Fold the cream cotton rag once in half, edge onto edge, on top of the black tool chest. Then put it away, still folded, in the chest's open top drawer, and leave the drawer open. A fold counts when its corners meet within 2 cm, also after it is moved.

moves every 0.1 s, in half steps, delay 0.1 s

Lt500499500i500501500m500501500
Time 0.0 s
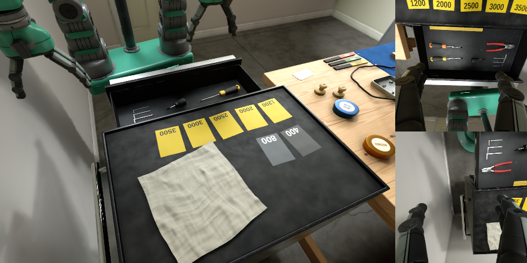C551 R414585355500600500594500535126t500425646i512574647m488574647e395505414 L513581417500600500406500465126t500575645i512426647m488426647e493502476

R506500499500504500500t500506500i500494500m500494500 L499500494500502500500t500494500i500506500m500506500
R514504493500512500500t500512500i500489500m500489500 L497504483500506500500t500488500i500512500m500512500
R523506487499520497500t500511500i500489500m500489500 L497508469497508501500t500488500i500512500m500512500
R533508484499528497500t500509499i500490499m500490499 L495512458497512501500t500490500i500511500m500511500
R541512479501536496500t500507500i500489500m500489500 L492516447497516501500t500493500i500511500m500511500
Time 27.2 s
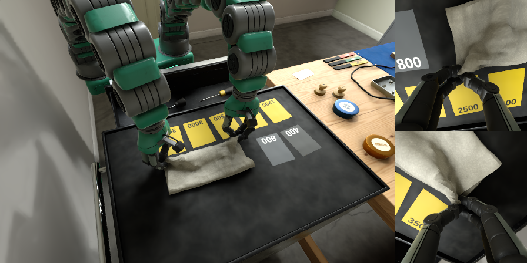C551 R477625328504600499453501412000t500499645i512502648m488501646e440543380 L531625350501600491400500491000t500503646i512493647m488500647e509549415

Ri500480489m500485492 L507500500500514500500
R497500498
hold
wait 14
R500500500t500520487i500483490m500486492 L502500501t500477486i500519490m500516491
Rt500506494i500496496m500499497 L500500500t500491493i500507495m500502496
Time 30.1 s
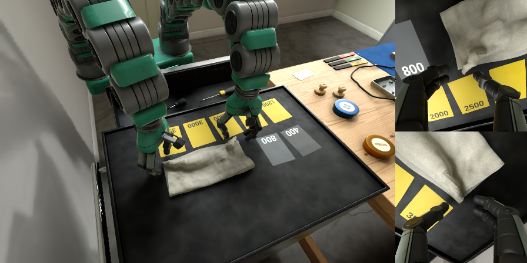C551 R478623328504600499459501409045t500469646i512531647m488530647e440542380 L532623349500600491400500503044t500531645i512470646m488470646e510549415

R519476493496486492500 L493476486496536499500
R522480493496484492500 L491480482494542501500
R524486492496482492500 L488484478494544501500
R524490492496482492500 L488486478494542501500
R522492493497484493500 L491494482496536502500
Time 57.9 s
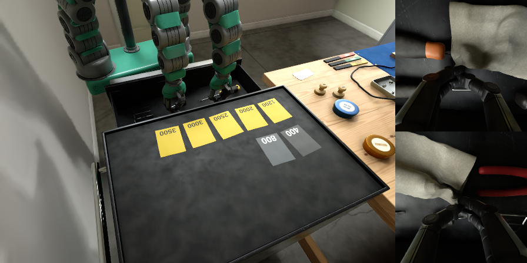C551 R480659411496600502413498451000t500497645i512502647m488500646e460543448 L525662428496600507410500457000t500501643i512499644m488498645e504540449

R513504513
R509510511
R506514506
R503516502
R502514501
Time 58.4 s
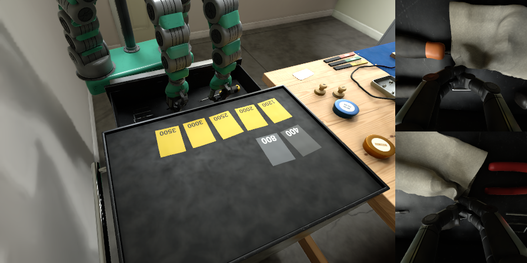C551 R482661413496600502413498451000t500497645i512502647m488500646e462545449 L525662428496600507410500457000t500501643i512499644m488498645e504540449

hold
R498504499t500521487 L503504502
R493504496 L508504503
R487504494 L513504506
R486504493 L516504508
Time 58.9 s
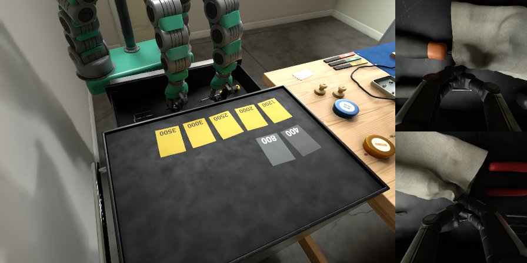C551 R480662413497600502413498451000t500497644i512501646m488500646e462545448 L527662429496600507410499457000t500501643i512499644m488498645e505540449

R485504490 L517504507
R487504491 L516504506
R490504493 L511504505
R494504494 L507504504i500512494
hold
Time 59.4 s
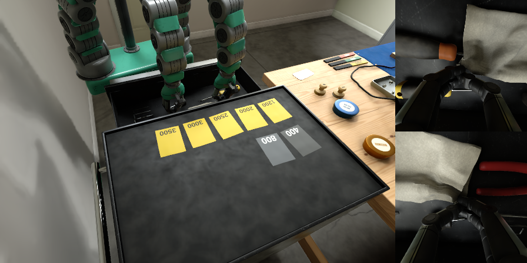C551 R478662411497600502413498451000t500497644i512501646m488500646e460544446 L530662430496600507410499457000t500501643i512500644m488498645e508540450

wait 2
R499500497t500518489i500485492m500487493 L502500501t500487492i500509496m500511494
R499498497t500504496i500498497m500500498 L502498501t500501498i500496500m500499498
R501498498t500488500i500511500m500512500 L502498501t500516502i500483502m500487501
R501496498t500485501i500514500m500516501 L500498500t500519503m500480502
Rt500480502i500520501m500514501 L501498498t500519503i500483502
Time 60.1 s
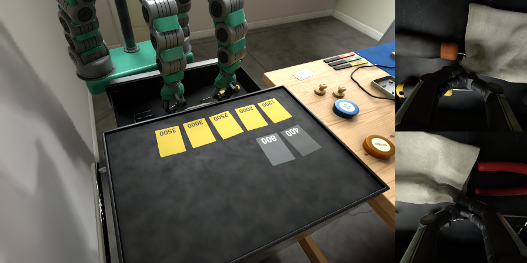C551 R478661411496600502413498451001t500490644i512508646m488509645e460544446 L530661430496600508410500457007t500512644i512488645m488488646e508539450

Rt500487502i500514501m500510501 Lt500512501i500489501
R500498500t500495501i500507501 L500498500
R500494500i500501500 L500494500t500503500
R500486500t500502500i500499500 L500486500
R500476500 L499476502
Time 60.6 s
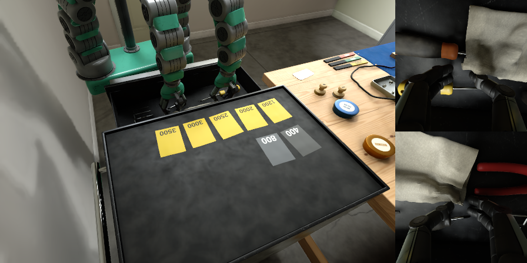C551 R478659411496600502413498451023t500479646i512520646m488519646e459543447 L530660430496600508410500457029t500524645i512477647m488477647e507538451

R499464502 L498464503
R498454506 L497454505
R495450511 L494450508
R492450512 L494450513
R491460513 L493460514
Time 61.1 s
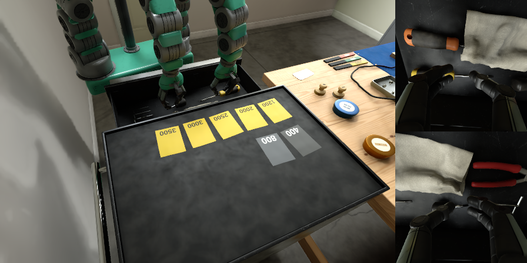C551 R477646413497600501413498451022t500480646i512519646m488519646e455536453 L529647432496600507410500457030t500524645i512477647m488477647e503531457

R494472513 L492472512
R497484508 L496484507
R499494502
hold
hold
R500486500t500497500i500503500m500503500 L500486500t500503500i500497500m500497500
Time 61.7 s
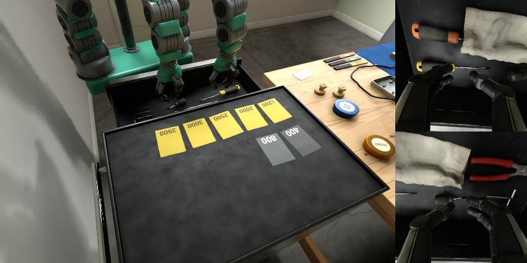C551 R476644415496600502413498451022t500480646i512519646m488519646e453534455 L528644434496600508410500457030t500524645i512477647m488477647e501528460

R498468499t500492500i500508500m500509500 L500470500t500508500i500491500m500491500
R492452497t500487500i500514500m500514500 L502452501t500513500i500486500m500486500
R486442493t500483500i500517500m500517500 L502440504t500517500i500483500m500483500
R477432487t500482500i500519500m500518500 L504430505t500518500i500482500m500482500
R468424483t500481500i500519500m500519500 L507424504t500516500i500484500m500484500
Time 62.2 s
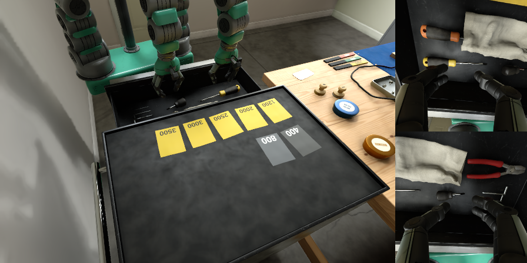C551 R474632413497600501413498451052t500465646i512534647m488533647e447527458 L529632434496600507410500457059t500539645i512462647m488462647e497521465

R458422479i500514500m500514500 L507424507t500510500i500490500
R450428474m500509500 L510428509m500495499
R444434472 L510434509
R444438472 L512438508
R447448474 L512450508
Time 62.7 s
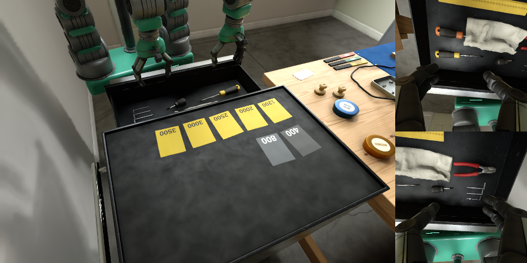C551 R460611406497600502413498451084t500449646i512550647m488550647e435516457 L531611436496600507410500457084t500551646i512450647m488450646e495512472

R455460477 L509460508
R467472480 L506472506
R477480487 L506480502
R489490495 L504490501
R497496498
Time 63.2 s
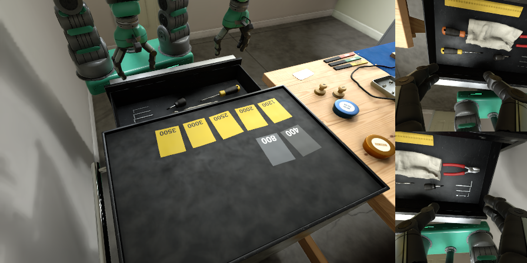C551 R451604402497600502413498451084t500449646i512550647m488550647e429512455 L533604438496600507410500457084t500551646i512450647m488450646e496509475

hold
hold
hold
hold
hold
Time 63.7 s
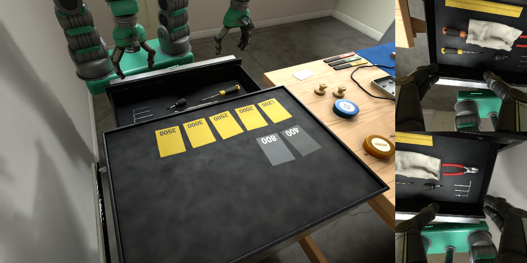C551 R451603402496600502413498451084t500449646i512550647m488550647e430512455 L533604438496600508410500457084t500551646i512450647m488450646e496509475

hold
hold
hold
hold
hold
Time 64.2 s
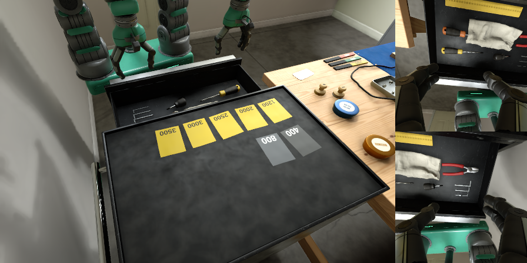C551 R451603402496600502413498451084t500449646i512550647m488550647e430512455 L533604438496600508410500457084t500551646i512450647m488450646e496509475

done
